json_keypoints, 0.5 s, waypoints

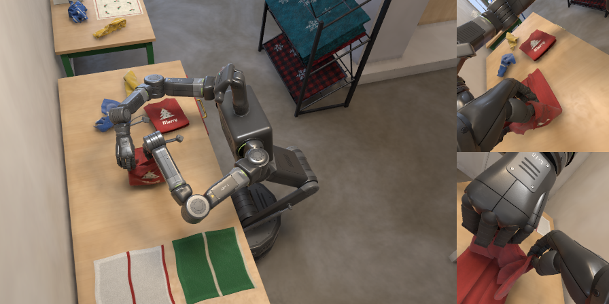R 546 18 932, 1 17 -99, 7 98 17, 0, tips 11 50 120, 21 57 126, 2 60 127, -13 51 122, -28 53 110. L 431 25 945, 0 15 -99, 0 99 15, 0, tips 16 -51 120, 23 -59 126, 3 -54 125, -13 -50 122, -28 -52 109. Base. Camera 553 1123 2383, -23 -58 -78, -95 30 6
{"right": {"points": [544.6, -2.7, 1050.2, 545.4, 8.1, 930.3, 546.8, 27.8, 933.7], "thumb": [10.6, 50.1, 119.8], "index": [20.6, 57.3, 125.5], "middle": [2.1, 60.4, 127.4], "ring": [-12.9, 50.9, 121.9], "little": [-27.5, 52.7, 109.6]}, "left": {"points": [431.6, 6.4, 1063.5, 431.2, 34.5, 946.4, 431.2, 14.7, 943.3], "thumb": [16.0, -50.5, 120.2], "index": [23.0, -58.6, 126.1], "middle": [3.4, -54.3, 124.7], "ring": [-12.7, -50.1, 122.0], "little": [-27.7, -51.8, 109.5]}, "base": [0.0, 0.0, 0.000]}

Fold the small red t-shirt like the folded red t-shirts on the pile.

{"right": {"points": [539.8, -16.8, 1045.2, 540.6, -6.0, 925.3, 542.0, 13.7, 928.8], "thumb": [19.9, 74.8, 105.1], "index": [19.7, 36.0, 116.1], "middle": [4.5, 45.7, 120.2], "ring": [-12.8, 50.6, 121.8], "little": [-27.4, 52.6, 109.6]}, "left": {"points": [429.9, -9.3, 1059.2, 429.6, 18.9, 942.1, 429.6, -0.9, 939.1], "thumb": [19.7, -74.1, 105.2], "index": [19.6, -36.0, 115.6], "middle": [4.5, -44.4, 119.7], "ring": [-12.7, -49.9, 121.9], "little": [-27.6, -51.7, 109.4]}, "base": [-0.2, -0.1, 0.000]}
